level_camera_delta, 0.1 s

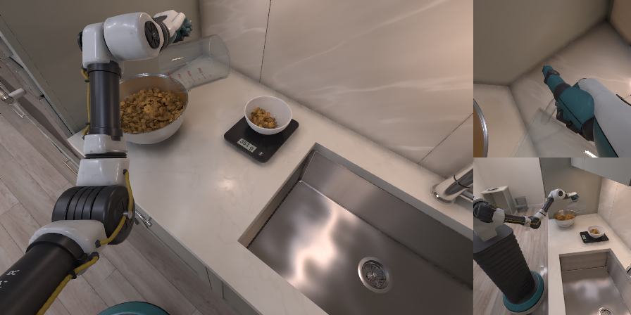R -135 366 605, 28 86 43, -6 -43 90, 0, tips 66 95 79, 22 46 60, 5 46 58, -12 44 54, -29 46 54. Camera 1550, 3 81 58, 100 -4 0

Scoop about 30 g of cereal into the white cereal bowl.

R442499495499491499500t498501501i500501497m500501497r500501498l500500499
